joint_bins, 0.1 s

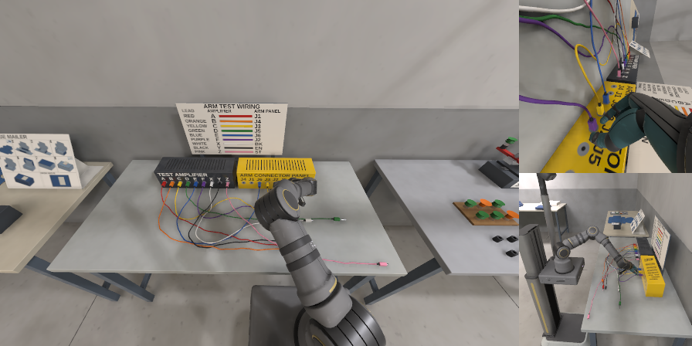R joints -36 66 -52 94 -54 -64 6, 626 74 83, 68 -8 -73, 11 99 0, 12, tips 15 22 104, 13 55 105, 6 38 54. Torso joints 585. Base. Camera 22 161 761, 71 2 -70, 3 -100 0

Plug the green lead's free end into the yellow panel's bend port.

124 124 127 140 137 135 126 44 128 128 128 128 128 128 128 127 131 128 128 128 128
